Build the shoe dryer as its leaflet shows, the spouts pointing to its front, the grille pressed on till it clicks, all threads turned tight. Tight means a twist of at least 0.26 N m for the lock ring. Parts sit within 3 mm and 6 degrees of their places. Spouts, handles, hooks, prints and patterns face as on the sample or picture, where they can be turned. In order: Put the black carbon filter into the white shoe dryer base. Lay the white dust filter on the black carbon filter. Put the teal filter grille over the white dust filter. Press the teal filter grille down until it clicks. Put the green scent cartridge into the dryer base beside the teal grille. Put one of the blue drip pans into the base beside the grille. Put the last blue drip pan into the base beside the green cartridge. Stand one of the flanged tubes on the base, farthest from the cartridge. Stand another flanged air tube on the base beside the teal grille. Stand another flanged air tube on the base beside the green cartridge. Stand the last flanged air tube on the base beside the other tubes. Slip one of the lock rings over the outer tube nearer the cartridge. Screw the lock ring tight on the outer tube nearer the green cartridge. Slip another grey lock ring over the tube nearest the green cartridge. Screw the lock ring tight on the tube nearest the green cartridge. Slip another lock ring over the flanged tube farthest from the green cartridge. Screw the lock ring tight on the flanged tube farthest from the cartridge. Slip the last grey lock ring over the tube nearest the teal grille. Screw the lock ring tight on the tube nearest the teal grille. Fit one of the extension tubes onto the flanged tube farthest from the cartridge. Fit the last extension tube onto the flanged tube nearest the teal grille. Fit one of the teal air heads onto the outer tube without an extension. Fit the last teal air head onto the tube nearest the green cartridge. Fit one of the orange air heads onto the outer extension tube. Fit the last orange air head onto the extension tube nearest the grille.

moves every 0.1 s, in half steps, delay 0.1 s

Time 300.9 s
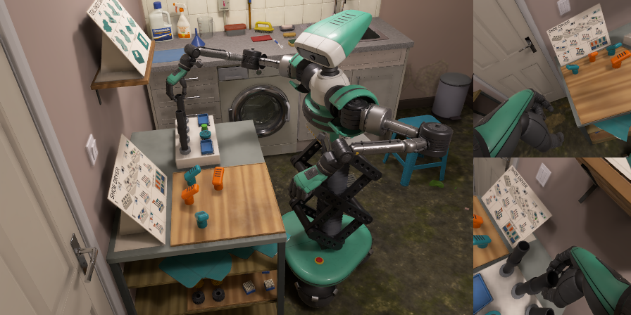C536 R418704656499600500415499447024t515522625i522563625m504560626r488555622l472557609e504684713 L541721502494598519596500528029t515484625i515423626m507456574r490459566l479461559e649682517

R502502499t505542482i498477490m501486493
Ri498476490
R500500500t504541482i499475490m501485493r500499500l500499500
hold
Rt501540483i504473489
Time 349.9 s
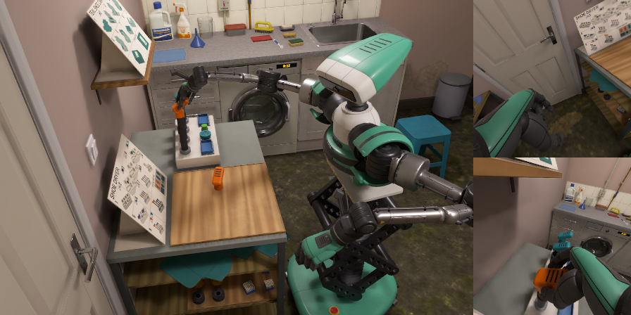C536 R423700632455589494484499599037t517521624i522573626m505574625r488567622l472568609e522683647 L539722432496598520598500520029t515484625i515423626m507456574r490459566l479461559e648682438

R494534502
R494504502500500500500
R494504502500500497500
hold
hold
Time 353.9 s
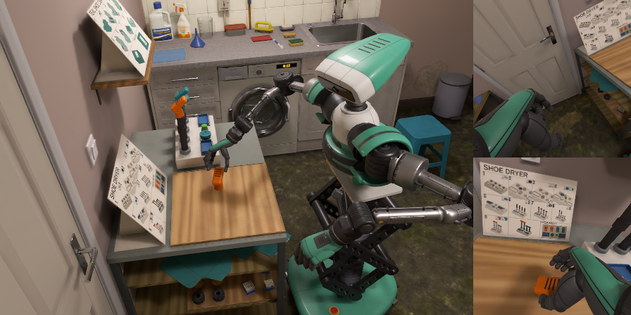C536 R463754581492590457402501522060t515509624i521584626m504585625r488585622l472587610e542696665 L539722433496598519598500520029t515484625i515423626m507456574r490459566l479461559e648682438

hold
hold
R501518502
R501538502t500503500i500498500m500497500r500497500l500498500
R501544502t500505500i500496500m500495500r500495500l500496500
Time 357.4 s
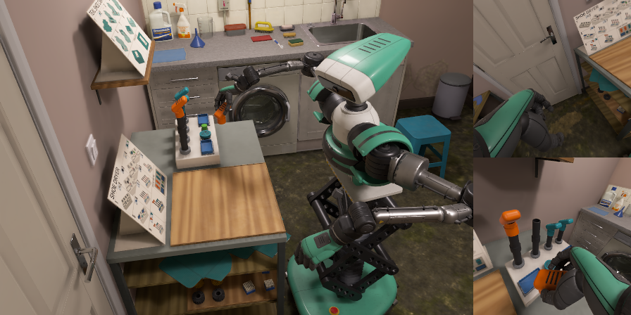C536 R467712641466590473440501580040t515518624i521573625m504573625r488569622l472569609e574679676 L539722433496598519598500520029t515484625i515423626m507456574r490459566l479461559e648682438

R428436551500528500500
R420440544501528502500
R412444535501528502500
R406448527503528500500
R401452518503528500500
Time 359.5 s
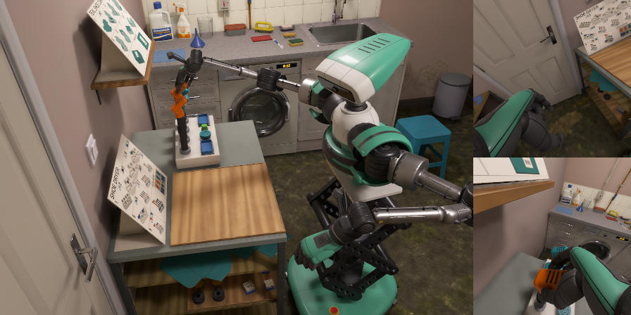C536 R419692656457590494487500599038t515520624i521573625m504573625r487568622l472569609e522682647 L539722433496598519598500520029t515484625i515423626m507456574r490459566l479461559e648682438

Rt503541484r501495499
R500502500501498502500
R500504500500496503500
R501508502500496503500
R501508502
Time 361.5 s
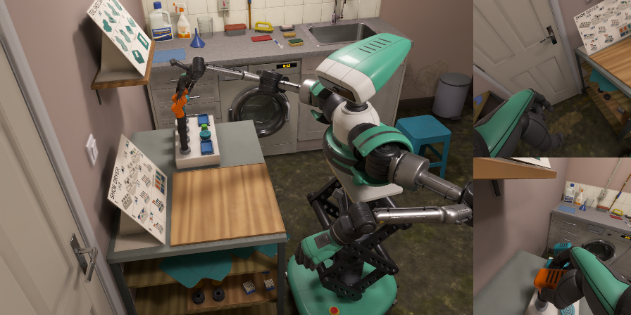C536 R419700656455589493484500599037t516520624i521573625m504573625r487566622l472568609e524686650 L539722433496598520598500520029t515484625i515423626m507456574r490459566l479461559e648682438

R497530502
R495534504499500496500t503541484m500487496r501496499
R495536504
R494506505500500500500
R492504503500500497500r500499500
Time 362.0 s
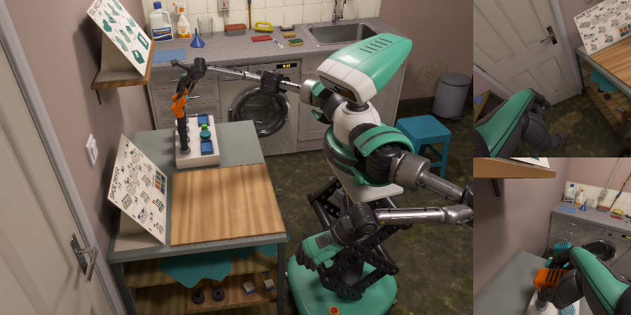C536 R420700656454589493484500599037t519521624i521573625m504573625r488564621l472568609e525687651 L539722432496598520598500520029t515484625i515423626m507456574r490459566l479461559e648682438

hold
hold
R502506499499500498500r500500499
hold
hold
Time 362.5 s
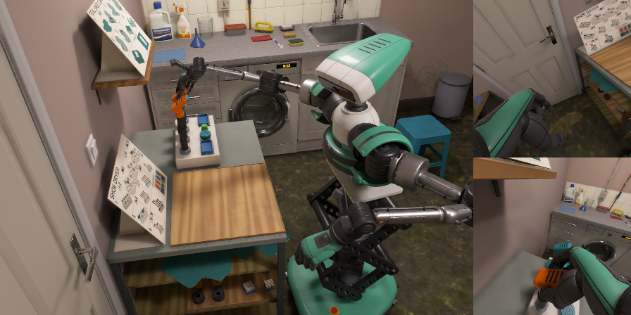C536 R419700656455589493484500599037t518521624i520573625m504573625r487564621l472568609e524686650 L539722433496598520598500520029t515484625i515423626m507456574r490459566l479461559e648682438

R498506501500500497500r501495499
R501506502500494497500t502540485r501496499
R503504500502490499500
R501504502500492500500t502539485i500476493r500499500
hold
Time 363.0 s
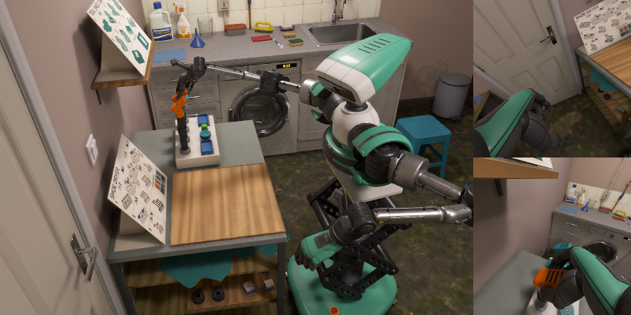C536 R419700656455589492481499598037t518521624i520573625m504573625r487564621l472568609e525686651 L539722433496598520598500520029t515484625i515423626m507456574r490459566l479461559e648682438

hold
Rr501500500
Rt501530491i499482496m500491498
Rt500511498i500494499m500497499r500499500
Rt500499500i500501500m500501500r499500500l500501500
R498502501t500499500i500501500m500501500r500501500l500502500
Rt500499500i500501500m500502500r500502500l500503500
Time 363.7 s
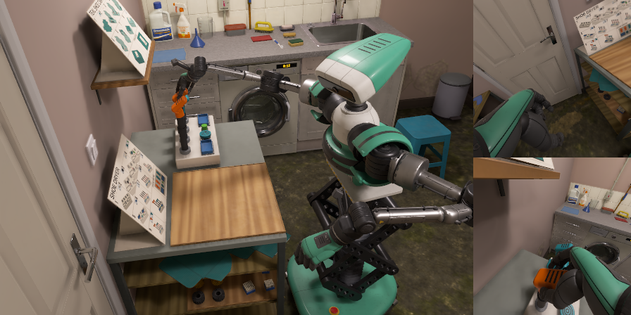C536 R420700656455589491479499598040t518519624i521574626m504574625r487564622l472568609e526687652 L539722433496598520598500520029t515484625i515423626m507456574r490459566l479461559e648682438

Rt500499500i500502500m500502500r500503500l500503500
R500498500t499494500i500505500m500505500r500508500l500507500
R500482500t498489499i500511499m500510500r500512500l501514500
R501460502t497497500i500503500m500503500r500510500l500509500
R502438513500500497500t498496500i500505500m500506500r500512500l501506500
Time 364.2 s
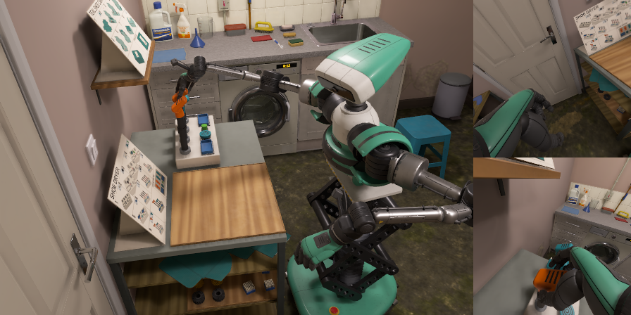C536 R419698656456589491479500598057t517511624i521583625m504582625r487575622l472581610e525685651 L539722433496598519598500520029t515484625i515423626m507456574r490459566l479461559e648682438

R506430528501500494500t498493500i500508500m500509500r500513500l501507500
R516438553501500492500t499487500i500514500m500515500r500516500l501511498
R532456571503500490500t500484500i500516500m500517500r500517500l500512496
R555480574503500490500t500486499m500514500l500510496
R573500555501500492500i500506499m500507500r500509499
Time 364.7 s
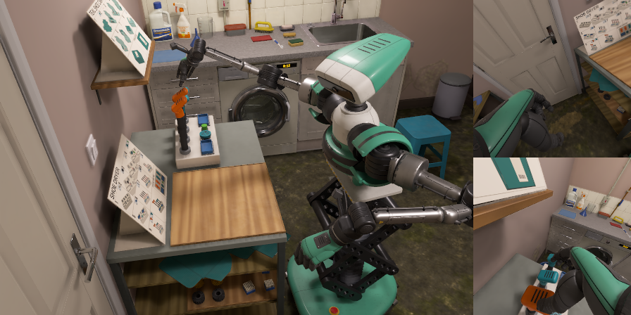C536 R423684665461592492479500598084t515498624i521598626m504597625r487596622l473592608e524679649 L539722433496598520598500520029t515484625i515423626m507456574r490459566l479461559e648682438

R581518515501500492500l499507497e561518562
R580530473502500489500l499505497e559514553
R567542446502500489500e545516537
R551546438500500490500
R532552449500500490500l500500501
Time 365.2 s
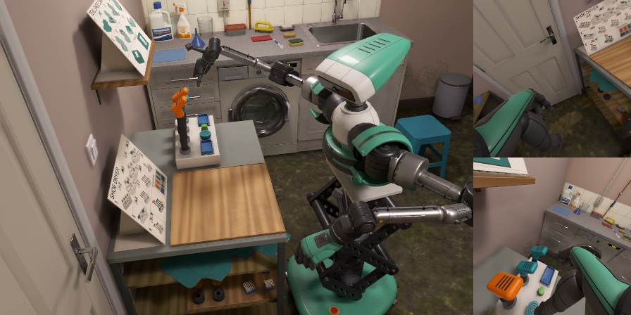C536 R443690665468595494479500598096t515490623i521602625m504604625r487604621l472602603e539683663 L539721433496598520598500520029t515484625i515423626m507456574r490459566l479461559e648682438

R518550467
R508534484499500496500l500501500
Rl500501499
hold
hold
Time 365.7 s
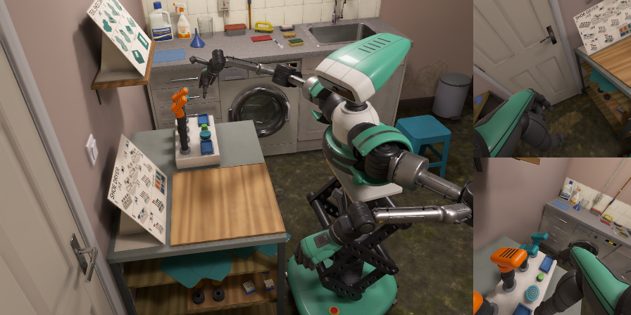C536 R447699660472596494479500598096t515490623i521602625m504604625r487604621l472602603e540685665 L539722433496598519598500520029t515484625i515423626m507456574r490459566l479461559e648682438

hold
L500500500
R497490500
R495472496500500503500
R487456485499500506500t500509501i500497500m500494500r501493500l500498502
R475448469499502506500t500515501i500491500m500489500r501488500l500493504
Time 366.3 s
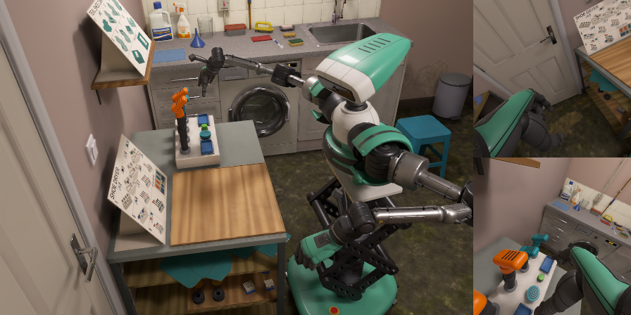C536 R446695659471596493479501598096t515490623i521602626m504604625r487604621l472603603e539685664 L539722433496598519598500520029t515484625i515423626m507456574r490459566l479461559e648682438

R460450452499504508500t500514501i500492500m500488500r500487500
R445458439499504508500t500510500i500494499m500488500r500488500l501494503
R436468430499504508500i500493499m500495500r500494500l501492503e442480438
R433478425498504511500i500498499m500495500r500496500l500492503
R435488429498504511500i500497500l500497501
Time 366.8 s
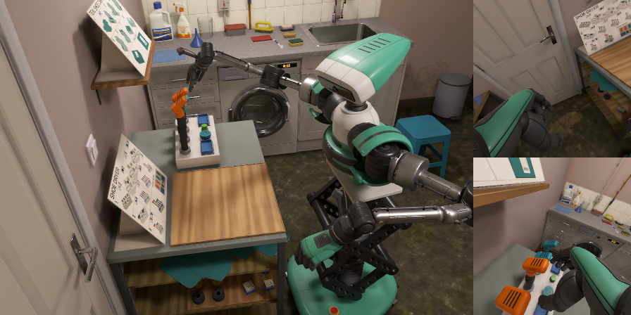C536 R433684645465593493482501598065t515508624i521588626m504588625r488587621l473592608e526681652 L539722433496598519598500520029t515484625i515423626m507456574r490459566l479461559e648682438

R440502432500502510500t500503500i499500500m500499500l500498500
R452520446499502508500t500508500i500496500m500499500
R473538467499502506500t500501500i500500499
R490540490t500497500i500498500
R499522498500500503500
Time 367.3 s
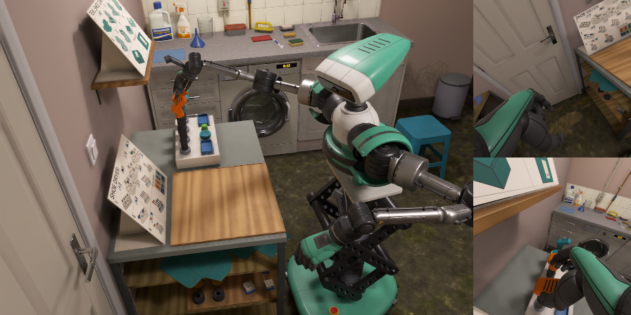C536 R421689632459591493484500599059t515512624i521586625m504586625r488586621l473588609e517681639 L539722433496598520598500520029t515484625i515423626m507456574r490459566l479461559e648682438

hold
hold
hold
hold
R501510502
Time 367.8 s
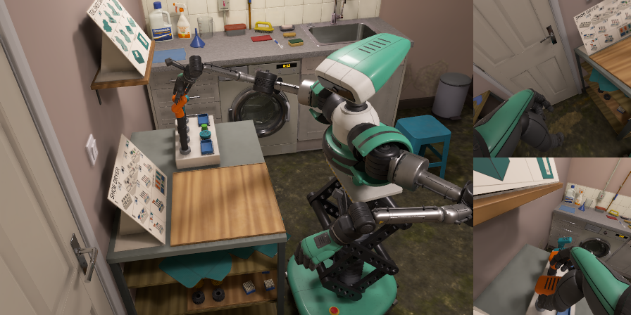C536 R421690631458590493484500599062t515508624i521585625m504586625r488586621l473588609e517682640 L539722433496598520598500520029t515484625i515423626m507456574r490459566l479461559e648682438

R501522502502500499500
R502536499
R502542499t500503500i500497500m500497500r500497500l500496500
R502536499t500505500i500495500m500495500r500495500l500494500
R500522500m500495500r500495500l500494500e506504508
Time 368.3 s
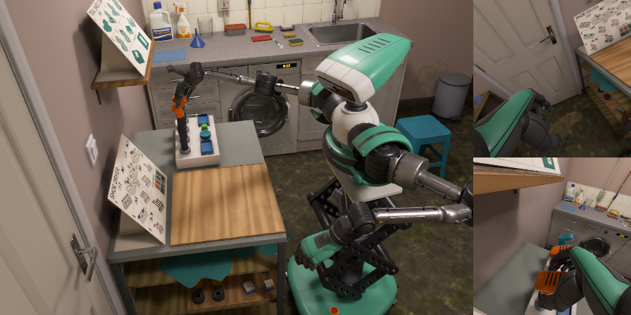C536 R421698632458591494484500599059t515510624i521583625m504584625r488584621l473586609e518685641 L539722433496598520598500520029t515484625i515423626m507456574r490459566l479461559e648682438

R500508500t500504500i500495500m500495500r500495500l500494500
Rt500504500i500495500m500495500r500495500l500494500
Rt500504500i500495500m500495500r500495500l500494500
Rt500504500i500495500m500495500r500495500l500494500
R500500500t500504500i500495500m500495500r500495500l500494500
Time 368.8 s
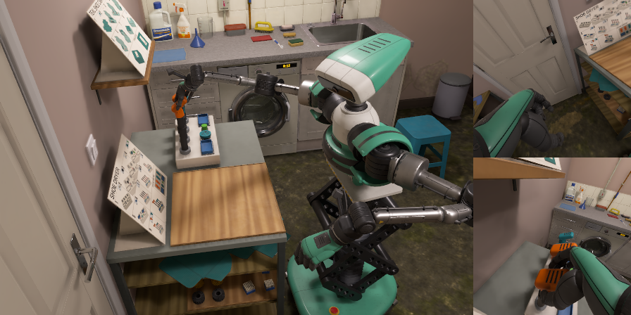C536 R421699631458591494484500599044t515516624i521576625m504576625r488576621l473576609e519686642 L539722433496598519598500520029t515484625i515423626m507456574r490459566l479461559e648682438

Rt500504500i500495500m500495500r500495500l500495500
Rt500502500i500499500m500499500r500495500l500498500
Rt500507499i500498499
Rt500512498i500496499m500498499
Ri500495499
Rt501514497i500491498m500494498r500498500l500498500
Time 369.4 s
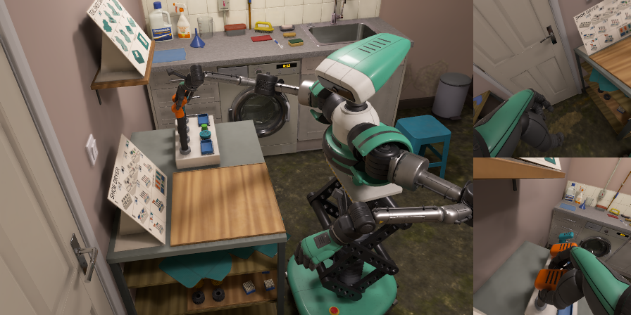C536 R421700631458591494484500599040t515519624i521573625m504574626r488569621l472570609e519686642 L539722433496598519598500520029t515484625i515423626m507456574r490459566l479461559e648682438

R502500503496500505500t502527493i500484496m500490497
R506502505493502510500t504540486i499477494m501486496
R508502507489504513500t504541485i499477493
R506502505488504511500i499475493m500485496r500499500
R502504503493502508500
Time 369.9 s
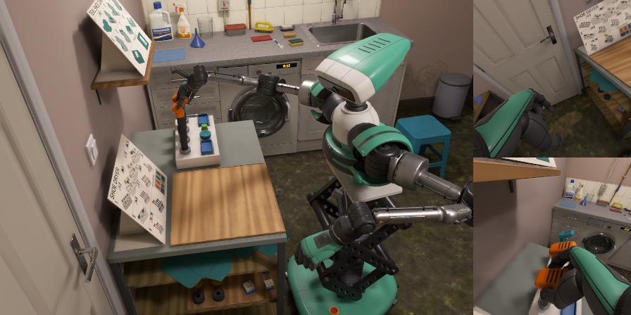C536 R422700632452587490486504599038t515521624i521573625m504574626r488567621l472569609e521688646 L539722433496598520598500520029t515484625i515423626m507456574r490459566l479461559e648682438

R501506502
R500510500
R500514500
R498518501
R498522501
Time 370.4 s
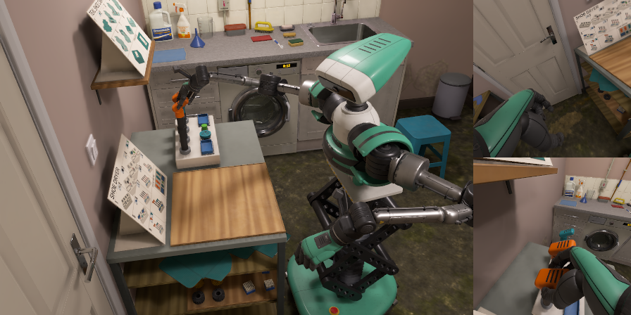C536 R423700632449585488486505599038t516521624i521573625m503574626r488566621l472569609e522689647 L539722433496598520598500520029t515484625i515423626m507456574r490459566l479461559e648682438

R498528501
R496532501
R496534501
R494536502
R494536502t502540484i499475493m501486496
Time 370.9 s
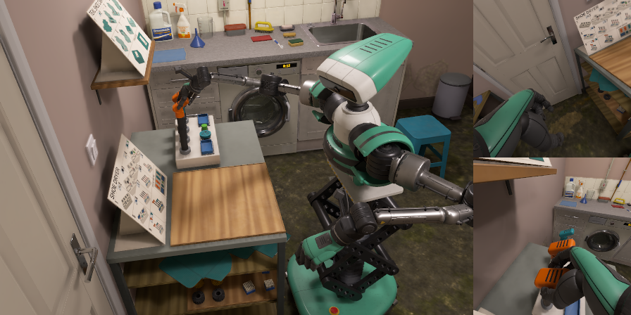C536 R423701632448585489486505599038t517521624i521573625m504574625r488566621l472569609e523689648 L539722432496598520598500520029t515484625i515423626m507456574r490459566l479461559e648682438

R494504502499500498500
R494504502498500497500
hold
hold
hold
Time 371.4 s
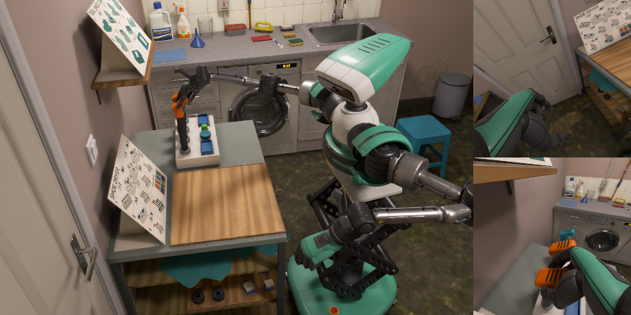C536 R423700633448585488486505599038t517521624i521574626m505574626r488566621l472569609e523689648 L539722433496598520598500520029t515484625i515423626m507456574r490459566l479461559e648682438

hold
hold
R497504500499500496500t502525493i499485497m500491498
R497502500t500504500i500497500m500498500
Rt500499500i500501500m500501500r500501500l500501500
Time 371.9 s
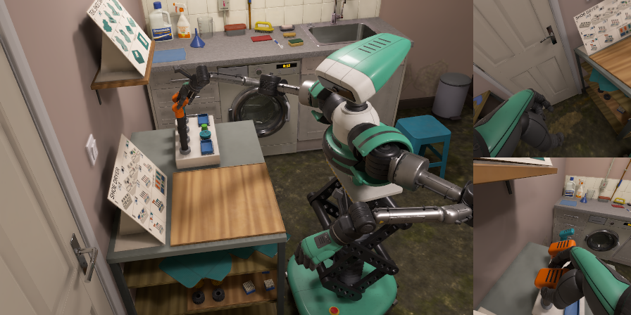C536 R423700632449585488486506599039t517520624i521574626m505575626r488566621l472569609e522689647 L539722433496598519598500520029t515484625i515423626m507456574r490459566l479461559e648682438

Rt500499500i500501500m500501500r500502500l500502500
Rt500499500i500502500m500502500r500503500l500503500
Rt500499500i500502500m500503500r500503500l500503500
Rt499492500i500507500m500507500r500511500l500510500
Rt499488500i500511500m500511500r500517500l500516500
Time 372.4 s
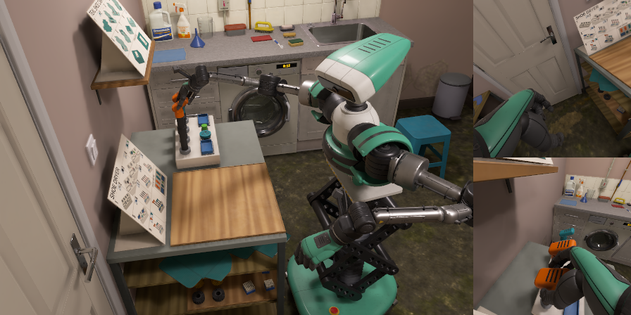C536 R422701632450586488486506599045t517518624i521577626m505578626r488570621l472572609e522689647 L539722433496598519598500520029t515484625i515423626m507456574r490459566l479461559e648682438

Rt499489500i500510500m500510500r500515500l501513501
Rt499494500i500505500m500505500r500509500
Rm500500499r500504500l501501500
Rl500502499
R500496500t500501500
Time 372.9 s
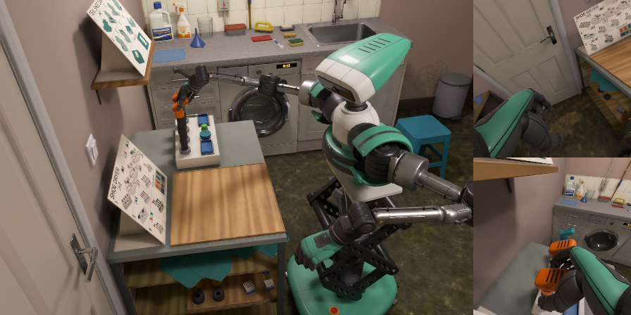C536 R422701632450586488486506599067t515506625i521588626m504587625r488587621l473586610e522689647 L539722433496598519598500520029t515484625i515423626m507456574r490459566l479461559e648682438

R500476500
R501452502t500497500i500504499m500504500r500504500l499507498
R505426504t500491500i500509499m500510500r500510500l499510497
R512414513t500486499i500514499m500515500r500511500l499513495
R536428535502500493500t500487499i500510500m500513500r500512500l500508496
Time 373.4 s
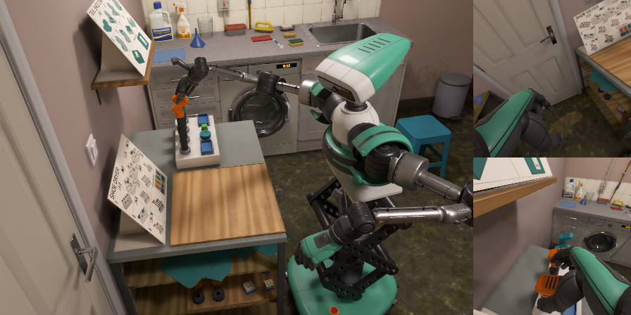C536 R423690633450586488486506599079t515500625i521594625m504594625r488595622l473593608e521686646 L539722433496598519598500520029t515484625i515423626m507456574r490459566l479461559e648682438

R560458558505498486500l499508496
R573494573507498482500i500503500e543494555
R576524576507500480500e556502563
R569546571507500480500r500501500e558512559
R560558558506500481500
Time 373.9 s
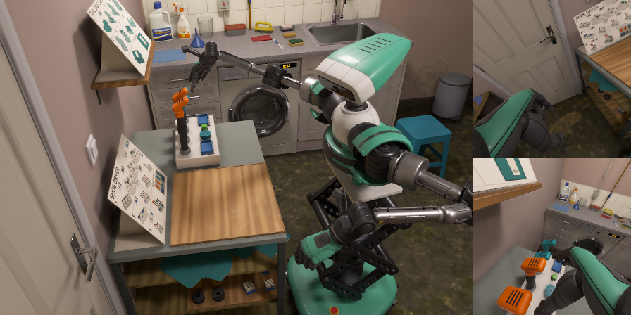C536 R439685649461592492486503599096t515489624i521604625m504604625r487604622l472603603e529682655 L539722433496598520598500520029t515484625i515423626m507456574r490459566l479461559e648682438

R540562538505500484500
R523560521505500486500
R509538508
R502514503
hold
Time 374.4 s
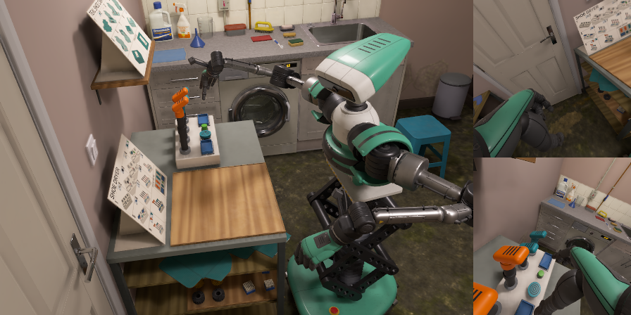C536 R447699656471596495486501599096t515489624i521604625m504604625r487605622l472603603e538686663 L539722433496598520598500520029t515484625i515423626m507456574r490459566l479461559e648682438

hold
hold
L500500500
hold
hold
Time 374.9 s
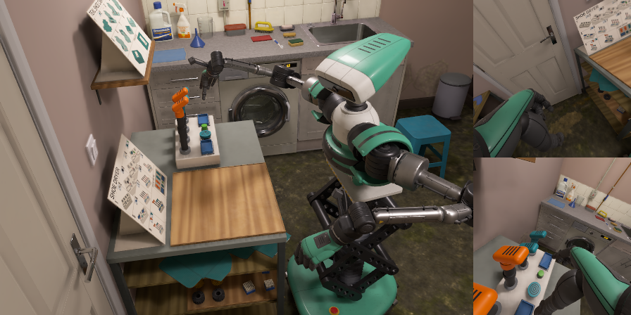C536 R447699656471596495486501599096t515489624i521604625m504604625r487605622l472603603e538686663 L539722433496598519598500520029t515484625i515423626m507456574r490459566l479461559e648682438

hold
hold
hold
hold
hold
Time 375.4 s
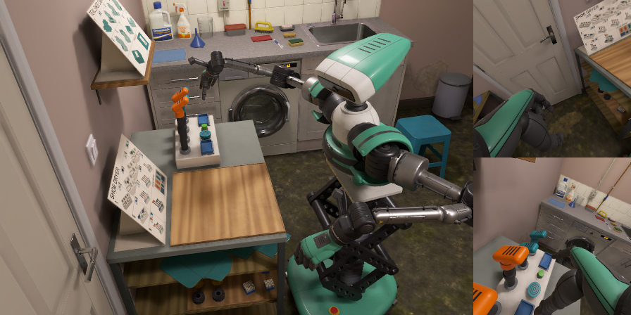C536 R447699656471596495486501599096t515489624i521604625m504604625r487605622l472603603e538686663 L539722433496598519598500520029t515484625i515423626m507456574r490459566l479461559e648682438

done
